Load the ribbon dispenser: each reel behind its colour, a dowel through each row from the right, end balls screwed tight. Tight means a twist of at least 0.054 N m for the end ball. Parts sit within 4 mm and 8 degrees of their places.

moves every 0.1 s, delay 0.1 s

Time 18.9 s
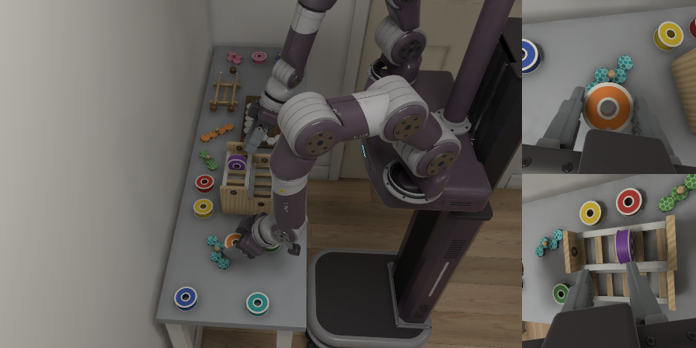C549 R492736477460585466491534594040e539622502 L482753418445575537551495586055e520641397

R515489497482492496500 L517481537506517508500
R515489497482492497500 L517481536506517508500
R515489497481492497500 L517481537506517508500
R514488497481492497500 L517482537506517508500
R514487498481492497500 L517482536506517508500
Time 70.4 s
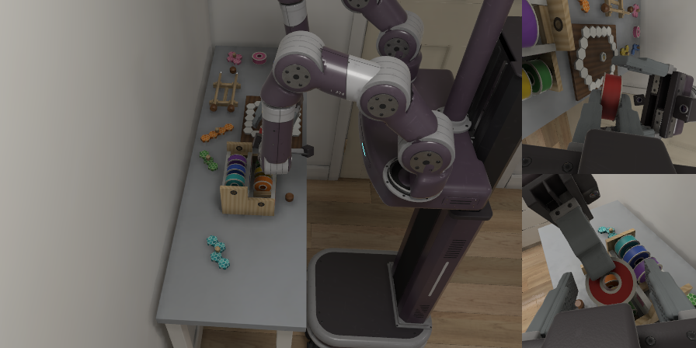C549 R505731487460543419409494541078e524637537 L504730484495549587528417549019e518634430

R509495540501507498500 L503502484490496503500
R506502552501511496500 L504509486485494504500
R503508559502514494500 L504513488483493504500
R501511559502515493500 L503514488483493504500
R499514558502516493500 L503514487483493504500
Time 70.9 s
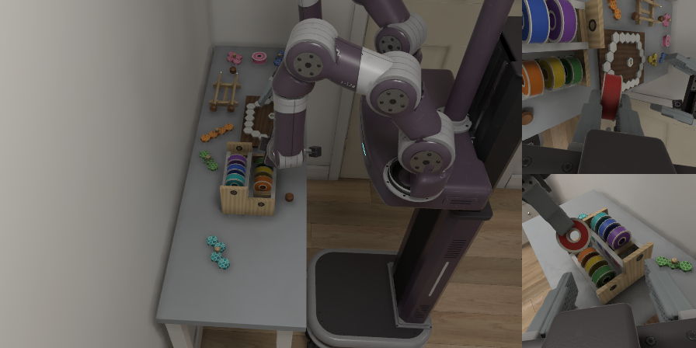C549 R508732514449548429419499558078e536635556 L505735477483568572527433569019e523628432

R498515558503517493500 L504513485482493504500
R498515559503517493500e513501513 L504512485482493505500e512492518
R499514559503517493500 L504512485482493505500
R500515560503517493500 L504513485482493504500
R500515559503518493500 L504512486483492504500
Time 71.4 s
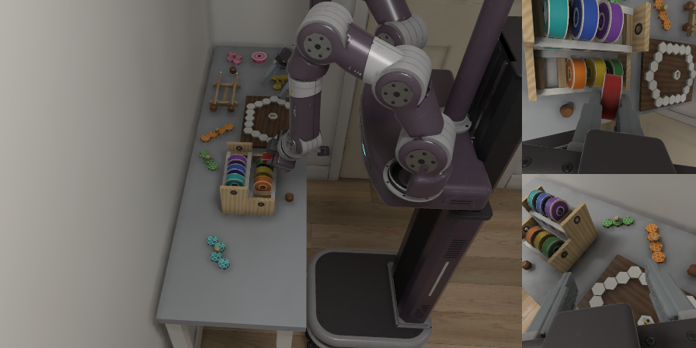C549 R507740545437558448440505580078e548638568 L506742470469584545521460589019e529625440

R500514560503518493500 L504511485483492505500
R500514560503518493500 L504511485482493505500
R500515560503517493500 L504511485482493504500
R500515560503517493500 L504511485483493504500
R501514560503518493500 L504508487486494504500
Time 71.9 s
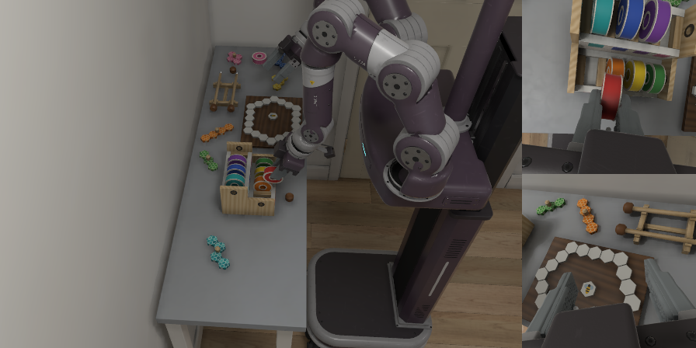C549 R506749576432568471467508594078e554643576 L508748462459590513510490599019e535628452

R501514559503518493500 L504506490489495503500
R501514560503518493500 L502503494494497502500
R501514560503518493500 L501501497
R502513560503518493500
R502513559503517493500
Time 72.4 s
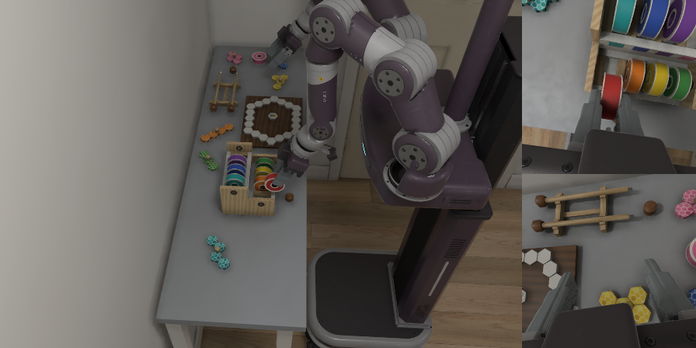C549 R507757611437578496502506600078e556651581 L509750460456590503506500600019e536630456

R503513559504517493500 L501499499
R503513558504517493500
R502511550503515494500
R502508537502512495500
R502503521502507497500
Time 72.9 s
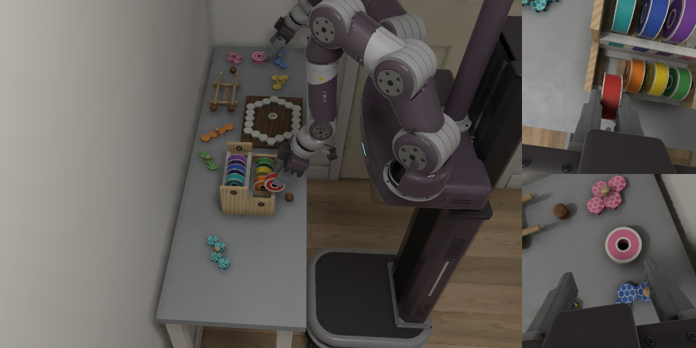C549 R508764635447584513526501597078e556662585 L509750460456590503506500600019e536629456

R501499507502503499500
hold
hold
hold
hold
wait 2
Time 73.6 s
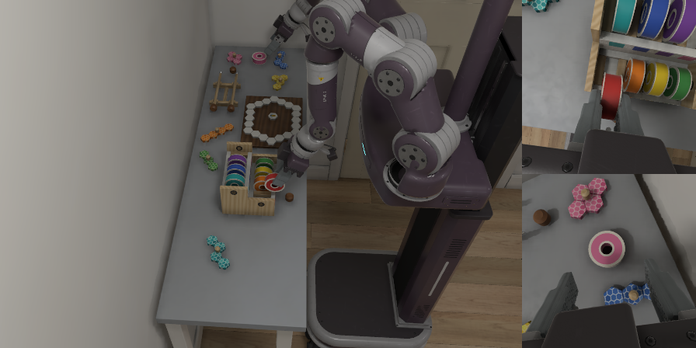C549 R508764636448584515527500596078e555663585 L509750460456590503506500600019e536630456

R500499498
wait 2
R501498499
R497503500 L496501500
R488511502 L488505501
R480521504 L482512501499500501500
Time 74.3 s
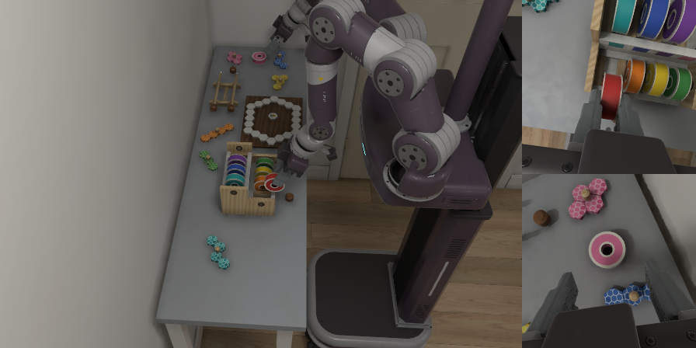C549 R505766637448584515527500596078e554666585 L507751460456590503506500600019e534631456

R476528505500500501500 L481518500
R479527505 L486521500
R486518503 L491520500
R494509501500500500460 L496516499
R498503500500500500460 L500511498501500500500
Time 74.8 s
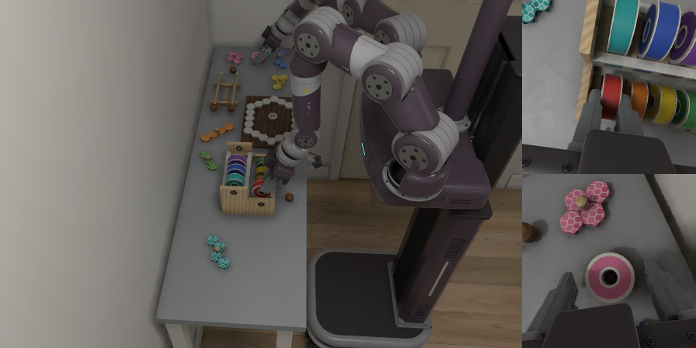C549 R496777639447584514527500596076e550684583 L499760461456590501505501600019e528641457

R500501499501501500460 L501507499
R500500499501501501490 L501505499
R500500499500500501490 L501502499500500500515
R501500499500500500490 L501500500500500500507
hold
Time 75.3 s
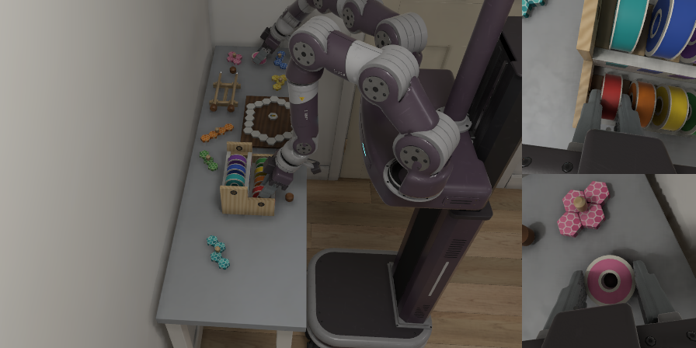C549 R496778639447584515528501596055e550685583 L500764461456590502506500600033e527643458

hold
hold
hold
R501493498 L500499499
R501481498500499500500
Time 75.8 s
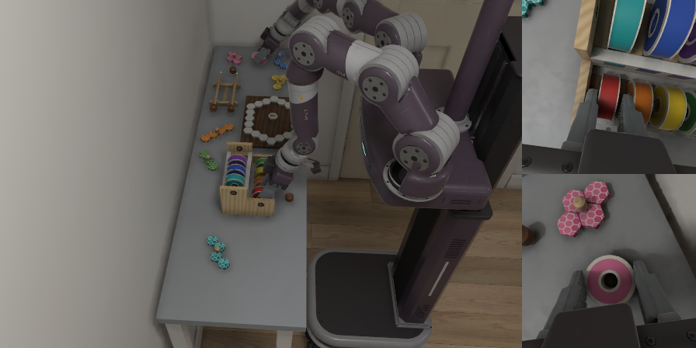C549 R496777639447584515528500596055e550684583 L500764461456590502505501600026e527643458

R500470487500496502500 L502492499
R501467467499492504500 L505480498
R502470451498488505500 L506470500504501499500
R503476444497485506500 L506466504510504498500
R502481441497484507500 L505468506515506497500
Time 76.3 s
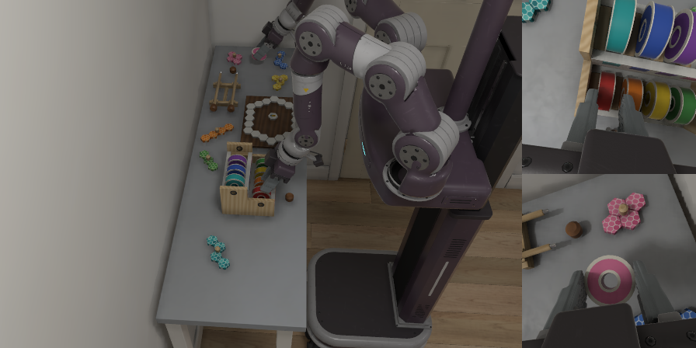C549 R496763619439579503510504599055e550661582 L502751462457590512509491599026e531633453

R502483440497484507500 L505474506517507495500
R502485440497484507500 L503479507518508495513
R502485440497483507500 L503482507518508495500
R503485439497483507500 L504483507519508495500
R503485439497484507500 L504482508519507495500
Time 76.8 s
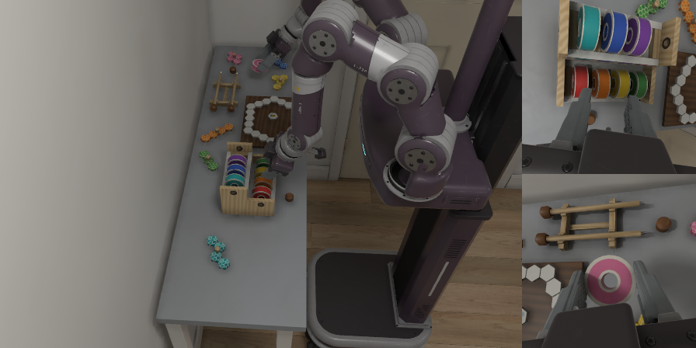C549 R497755588433572482481507598055e549650577 L503741466468584544520460589039e530625437

R503485440497484507500 L504482507519507495500
R504485439497484507500 L504482507518508495500
R504486439497484507500 L504482506518508495500
R504486439497484508500 L504481506519508495500
R504485440497483508500 L504481506519508495500
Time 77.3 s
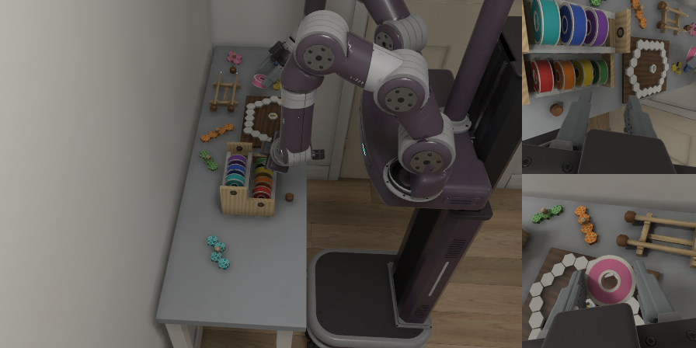C549 R499749560432563462457507590055e546645571 L504732470481569570526435572039e525624426

R505485439497483507500 L504481506519508495500
R505485440497484507500 L503482505517507496500
R505485440497484507500 L503485503514506497500
R505485440497484507500 L503490501510504498500
R506485440497484507500 L502496500
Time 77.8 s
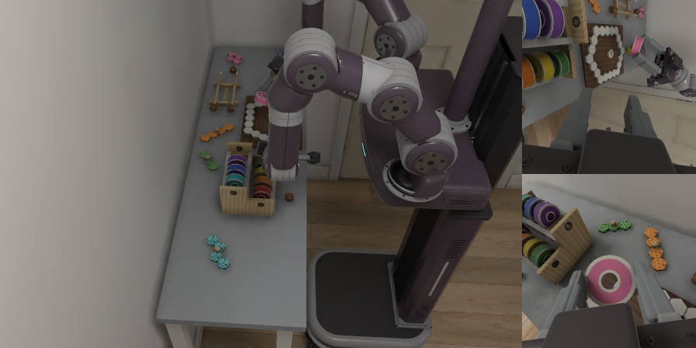C549 R501742529439553441433504574055e539642561 L506724472494550586528418550039e520628420

R506485439497484507500
R506485441497484507500
R506485440497484507500
R506485441497484508500
R507487446497485507500
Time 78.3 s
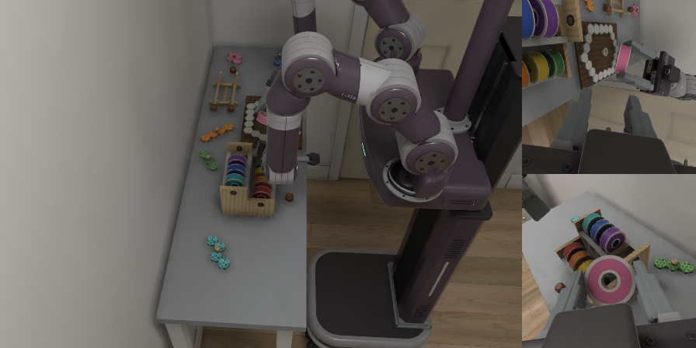C549 R503734496454543422413496550055e528640544 L506724472495549587528417548039e520629420

R506489457498488505500
R504492471498492504500 L501499500
R503495487
hold
Re488500503
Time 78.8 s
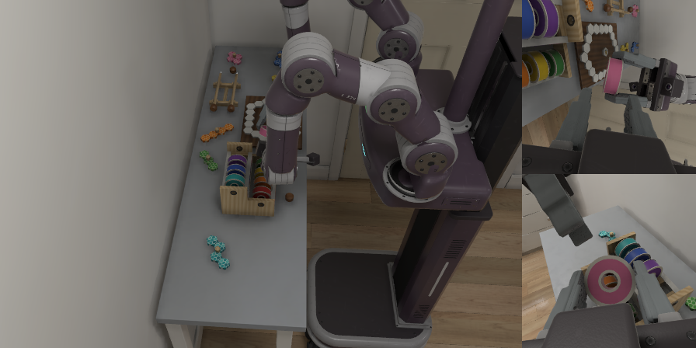C549 R504731486459539417409493542055e525640535 L506724472495549587528417548039e520629420

Re488500503
Re488500503
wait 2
L499502508
L498505517
L497509525500501501500
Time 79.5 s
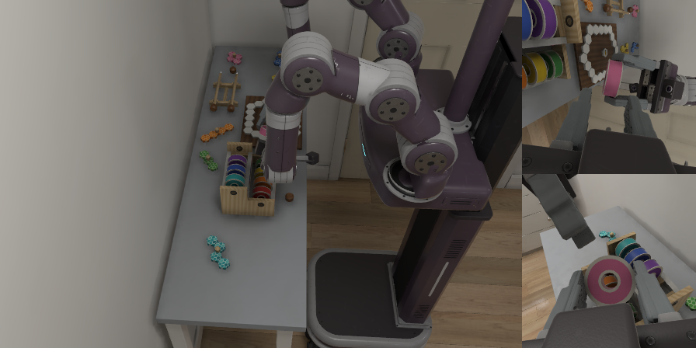C549 R504731486459539417409493542055e525640535 L505725475495549587528417548039e519630423

L497512527
L499510521
L500506514501499501460
L501503507
L501501502
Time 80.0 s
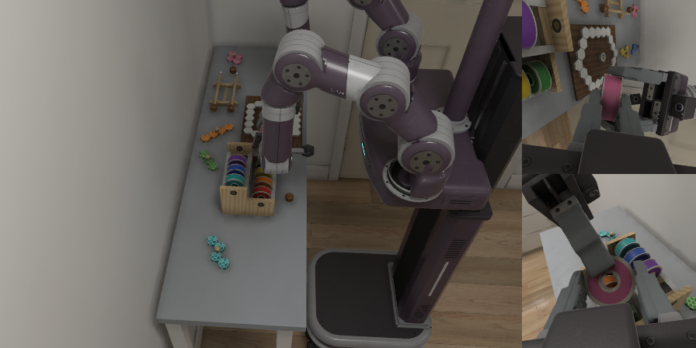C549 R504731486459540418409493541055e525640536 L504730485494548588529417547019e517635431

L501501501
hold
L500501502499500500500
R501498497500500500519
R501498497 L501501501
hold
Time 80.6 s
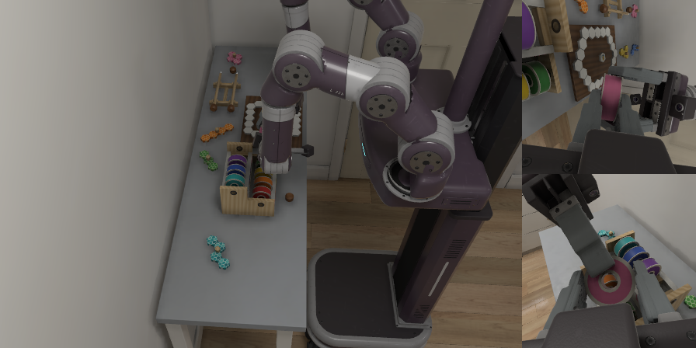C549 R504731486459540418409493542071e525639535 L504730485495548587529417548019e517635431

hold
R502499501 L501498499
R506495510 L500496494498499501500
R510492521500501499500 L499495490495498502500
R510494530501507497500 L497499494490495503500
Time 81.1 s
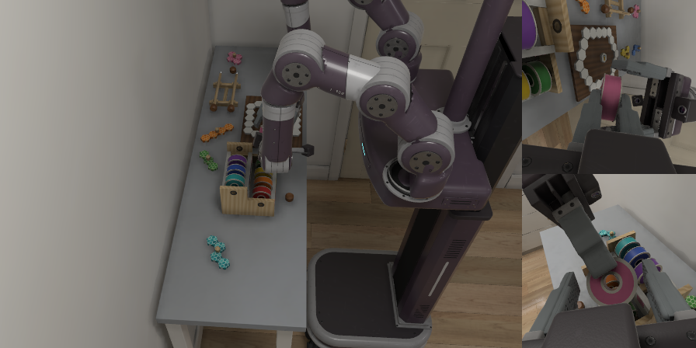C549 R506730489459540418409493542074e528638539 L503730484493550586529418550019e519632430

R507500534502513494500 L494504501486493504500
R504505534502516492500 L493506504483492505500
R502508531502516492468 L493506504483493505500
R501510528503517492500 L492506503483492505500
R500510526503517492500 L492506502483492506500
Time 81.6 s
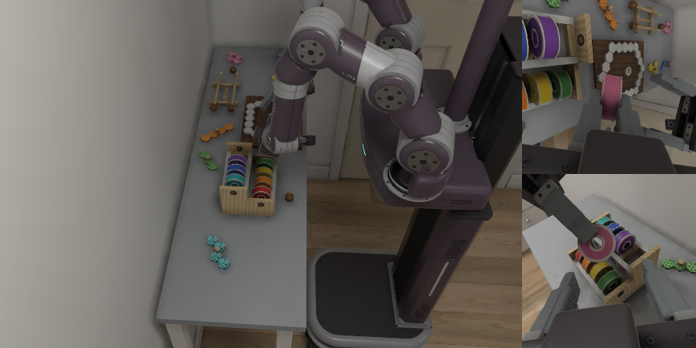C549 R508732506446547431422502562053e536636550 L500732485479570569527437572019e527625439

R500510526503517492500 L493505502483492506500
R501510527503517492500 L493505502483492506500
R501510526503517492500 L492504502483492506500
R501510526503517491500 L492504502483492505500
R501509525503516492500 L494503502484492505500
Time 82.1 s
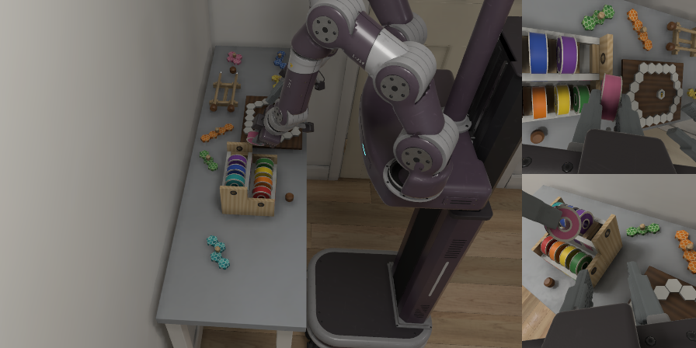C549 R508737520435559451445508583042e540635553 L495735487463583541520464591019e536623450

R502508523503515493500 L495503502485493505500
R502508523503515493500 L495503502486493505500
R502508524503516492500 L494503502486493505500
R501509525503516492500 L495503501486494504500
R502509525503516492500 L496503500488495504500
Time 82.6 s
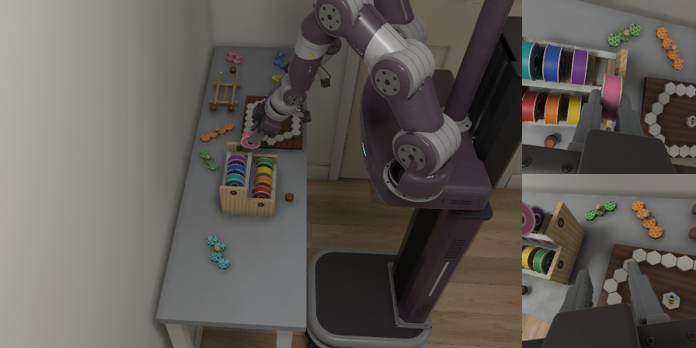C549 R509742533434570473472510595042e541633554 L492737489453587513510490599019e539624462

R503509525503517492500 L498501499492496503500
R503508526504517492500
R503508526504517492500
R503509526503517492500 L500499498500500500500
R504509526503517492500
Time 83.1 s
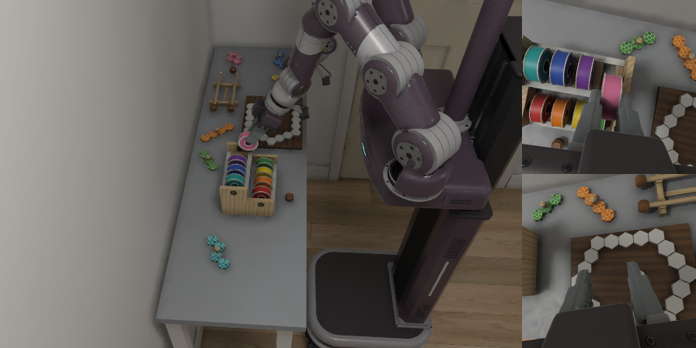C549 R510748547440580496503507600042e541633552 L491738489450587503505500600019e539626465

R503509526503517492500
R503508523503515492500
R503505518503512494500
R503503511502509496500
R502501504
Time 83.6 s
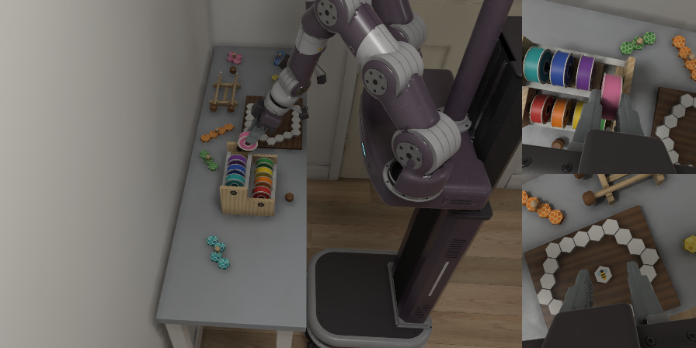C549 R511752559451586513529501596042e539633551 L491738489451587503505500600019e539626465

hold
hold
hold
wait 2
L502500498
hold
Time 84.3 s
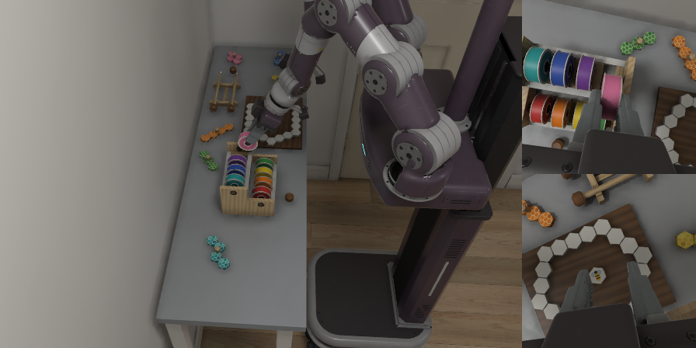C549 R511753560453587515531501595042e539633551 L491738488451587503505500600019e539626465

hold
hold
L495503499
L488508500
L484515500
L484520499
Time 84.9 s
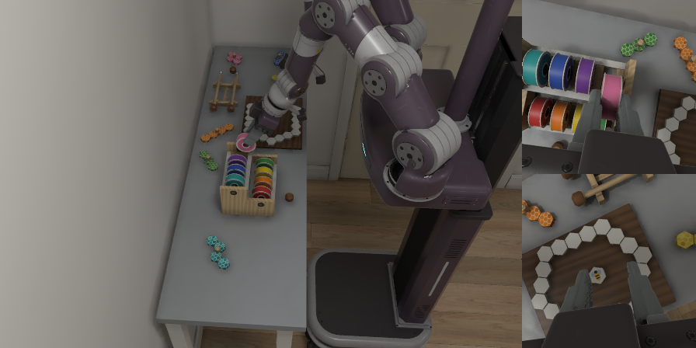C549 R511753560452587515531501595042e539633551 L488741489451587502505500600019e536630465

L489521499
L494518500
L498514499
L500510499
L501506499
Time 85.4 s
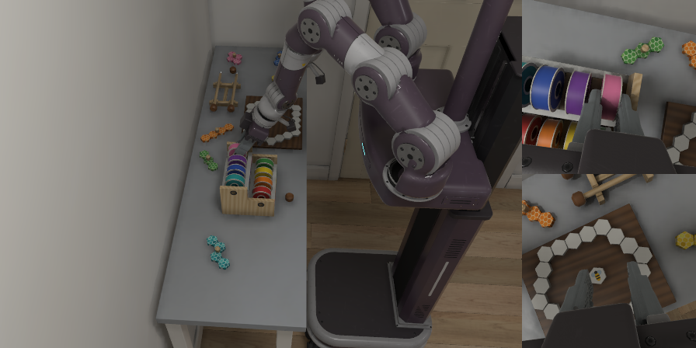C549 R511753560453587515531501595042e539633551 L483750489451587503505500600019e531638467

L501503499500500500515
L501501499500500500507
hold
R500499500
L501497500
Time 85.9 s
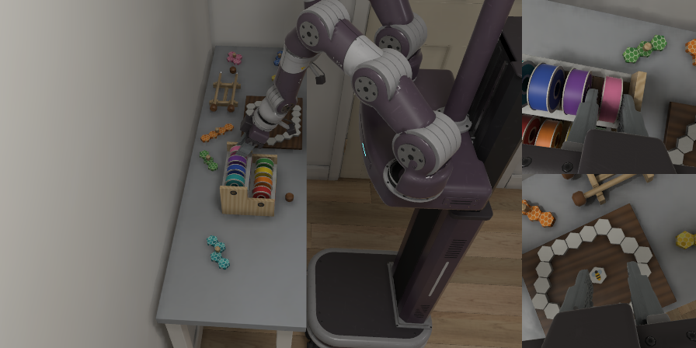C549 R511753560453587515531501595042e539633551 L483752489451587503505500600026e531639468

L504486498
L506475499499502501500
L504474503494510505500
L501480506489519508500
L499489509486523510500
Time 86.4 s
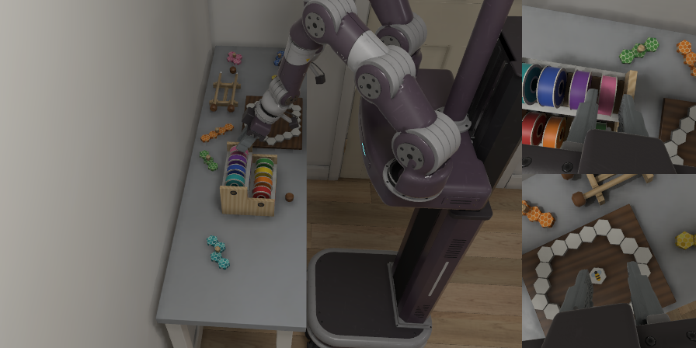C549 R511753560453587515531501595042e539633551 L484743490446584503519509598026e535632467

L497495510485524511518
L496500510485524511500
L496501510486524512500
L497502510486524512500
L497502511486524511500
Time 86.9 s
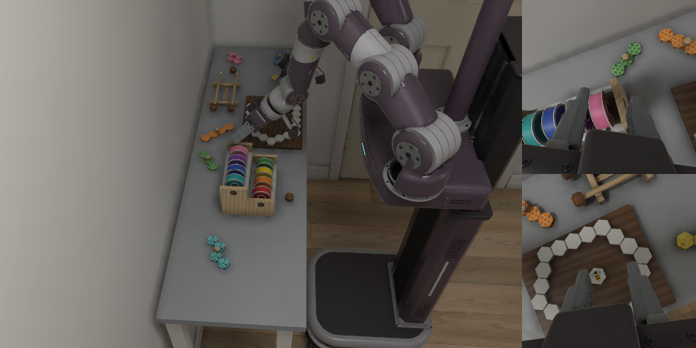C549 R511753560453587515531501595042e539633551 L482742496433574508550538578044e537637472

L497502511486523511500
L497503511486524511500
L498503511486524511500
L498502511486524511500
L498502511486524511500
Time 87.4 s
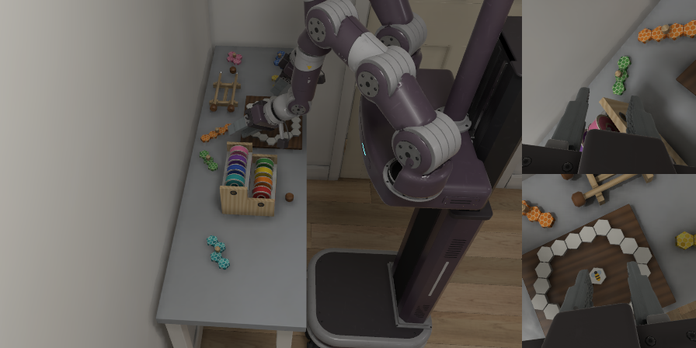C549 R511753560453587515531501595042e539633550 L480744502425563520565566537044e536643474

L498502511486524511500
L498503511486523511500
L499503512486524511500
L499503512486524511500
L499503511486524511500
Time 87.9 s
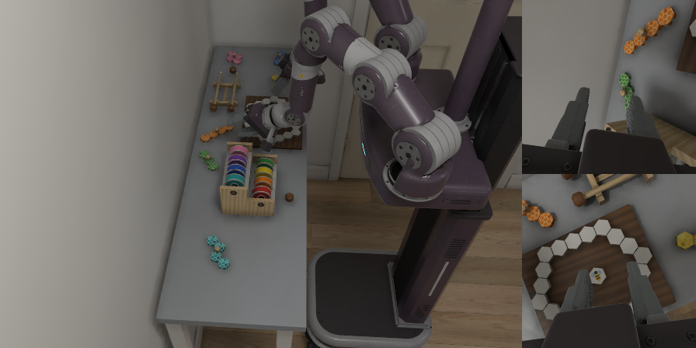C549 R511753560453587515531501595042e539633551 L479746510426555539554583485044e532648473

L499504511486524511500
L500504511487524511500
L500504511486524511500
L500503510486524511500
L500503510486524510500
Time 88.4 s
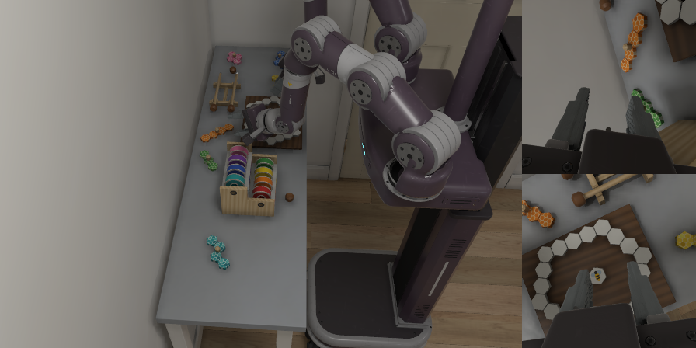C549 R511753560453587515531501595042e539633551 L478748515435553554525582448044e528652471

L500504510486524510500
L500504510486524511500
L500504510486524511500
L500504510486524510500
L501505509486524510500
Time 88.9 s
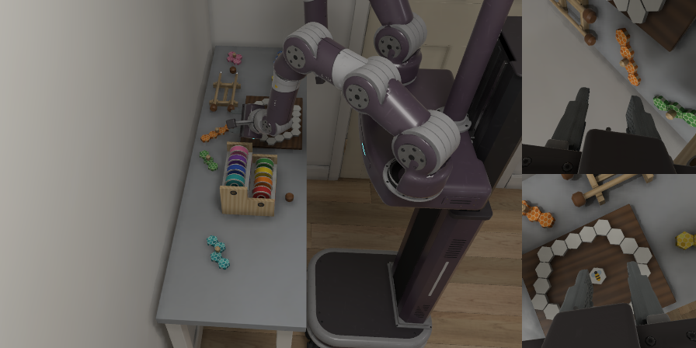C549 R511753560453587515531501595042e539633551 L478751522452559565477563426044e524654468

L500505509486524511500
L500505508485524511500
L500505508485524510500
L500504508486524511500
L500505508486524511500
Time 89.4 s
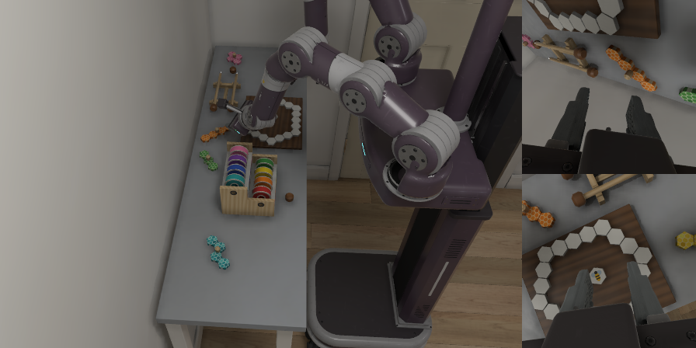C549 R511753560453587515531501595042e539633551 L477755527468568566435534432044e522656467

L500505508486524511500
L501505507486523510500
L501504507486523510500
L500503506488520509500
L500503504491515507500
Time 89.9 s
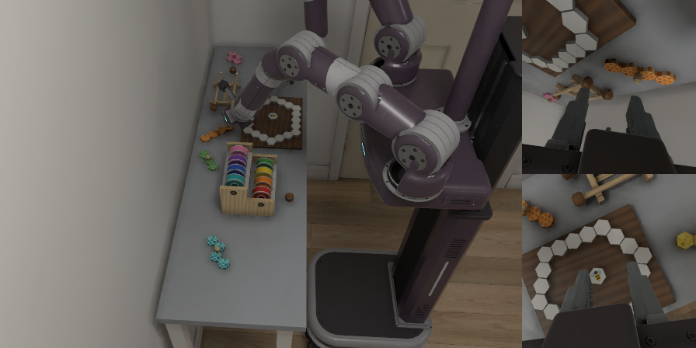C549 R511753560453587515531501595042e539633551 L477758532480579558408505460044e521659469

L500501501495508504500
L501500499498503502500
hold
L502499499
hold
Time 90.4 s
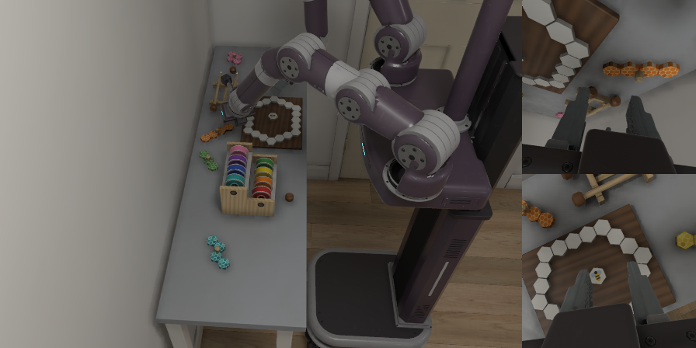C549 R511753560453587515531501595042e539633551 L476758533481581555406500467044e522660469

hold
B500498500
B501491500
B502480500
B503470499
B504460499
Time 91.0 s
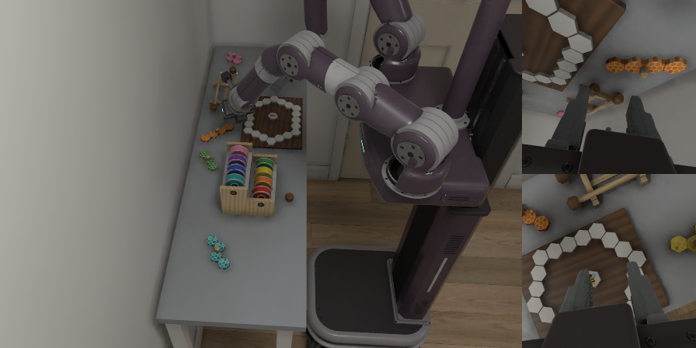C549 R511752569453587515531500595042e538633558 L476758542481581556406500467044e521660477

B505453499
B505446498
B505442498
B506437498
B506436498
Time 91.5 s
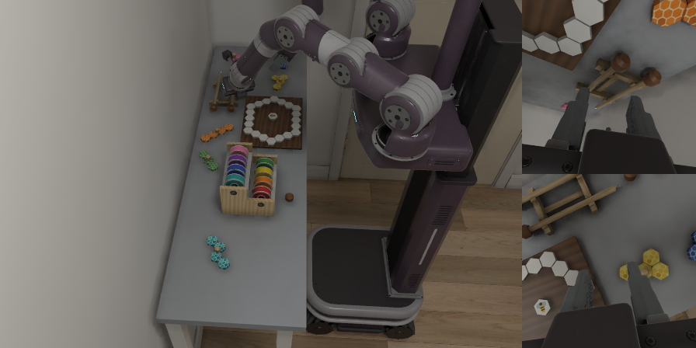C549 R510752596453587515531500595042e538633587 L476758570481581555405500468044e520660506

B506436498
B506439499
B506444499
B505449499
B504456499
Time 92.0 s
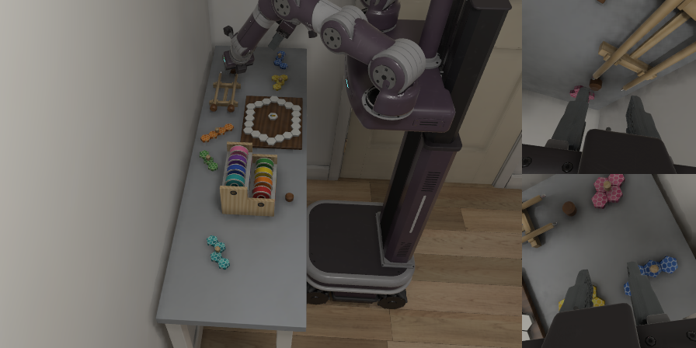C549 R510753631453587515532501595042e537633618 L474758604481581555405500468044e519660537

B503465499
B503475499
B502486499
hold
hold
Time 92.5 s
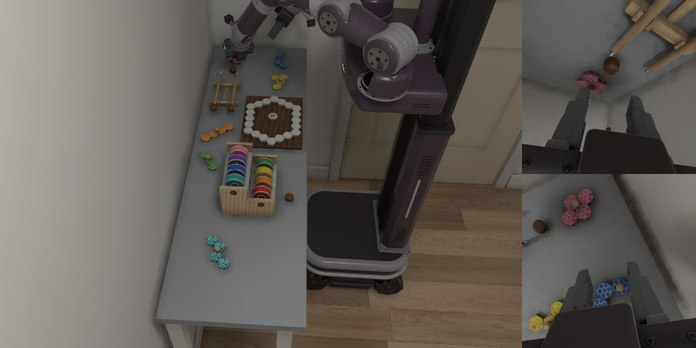C549 R509753640453587515532501595042e537633630 L474758614481581555405500468044e519660549

hold
hold
hold
hold
hold
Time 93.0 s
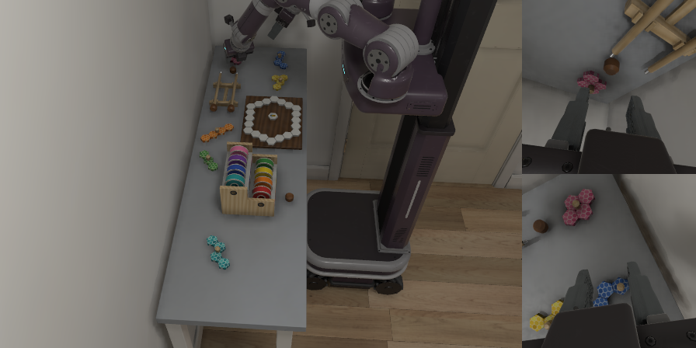C549 R509753640453587515532501595042e537633630 L475758614481581555405500468044e519660549

hold
L501505498
L501511498
L501514497
L500512497
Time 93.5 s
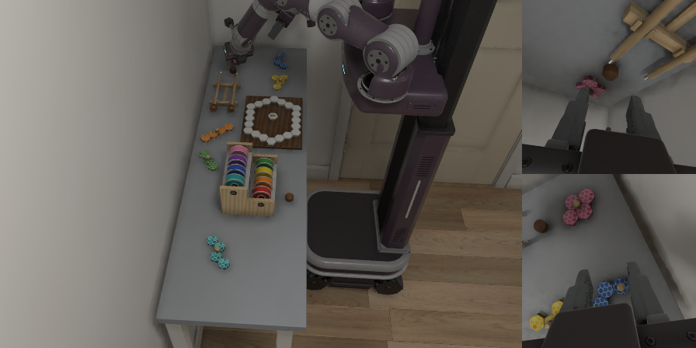C549 R509753640453587516532501595042e537633630 L474762613482581555405500469044e518664549

L500506498501499500500
R501499499
L501499499
hold
L501501500
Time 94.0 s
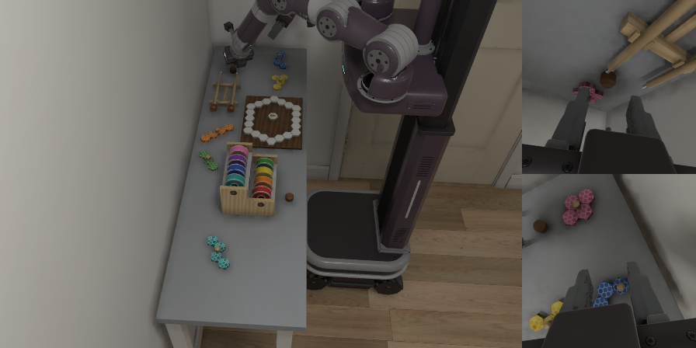C549 R510753640453587516532501595042e537633630 L474764613481581556405500468044e518665549

L500507506
L498515512
L497521516500500501500
L495523518500500501500
L496519514
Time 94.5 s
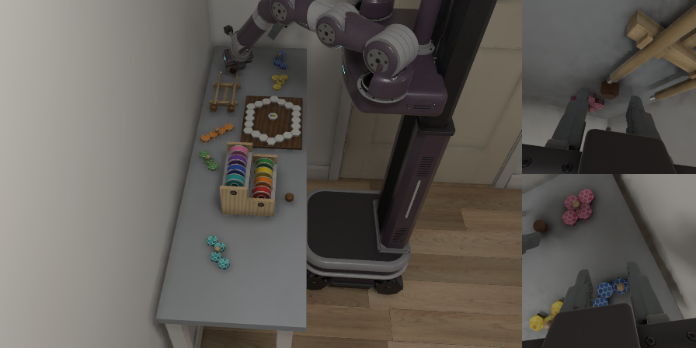C549 R509753640453587516532501595042e537633630 L473773619481581556405500468044e519679552

L498512508
L499505504
hold
L500500500
L500499499
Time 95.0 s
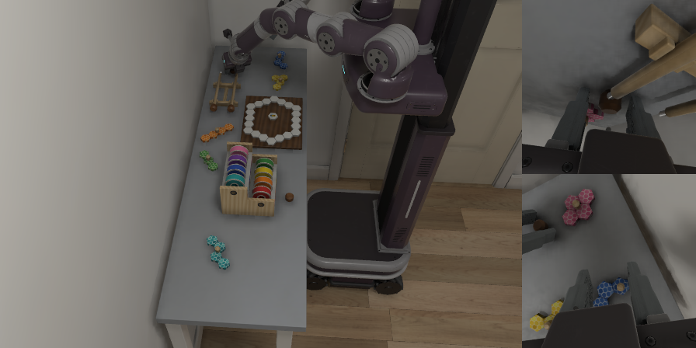C549 R510753640453587516532501595042e537633630 L472777622481581556405500468044e520686552

hold
L501498499500500500460
L501499499500500500460
L501499499500500500473
hold
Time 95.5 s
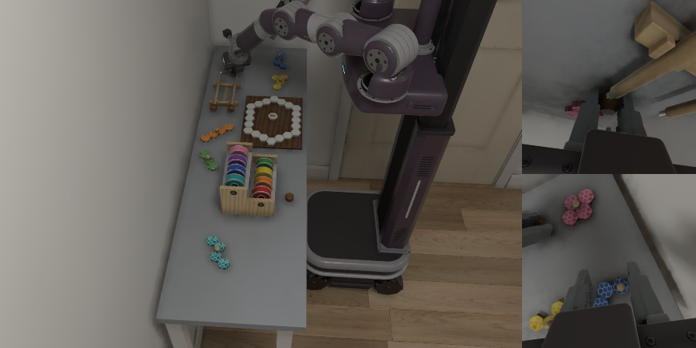C549 R509753640453587516532501595042e537633630 L472777622481581556405500468024e520687552

hold
hold
L501485498
R500499498500501500500 L501472495501499499500
R497499493500505500500 L503465480502495493500
R492500487501509501500 L506466463503490485500
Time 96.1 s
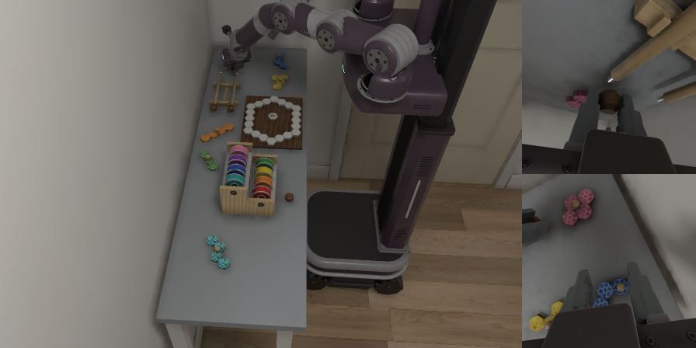C549 R509753640453587516534501594042e536633629 L471770621481581556406502466024e519675551

R487501479502514501500 L507469451504486480500
R483502475502518501500 L508475446505484477500
R482502472502519501500 L507479445505483476500
R483502473501519501500 L507481445505483475500
R483502473501520501500 L508483445505483475500
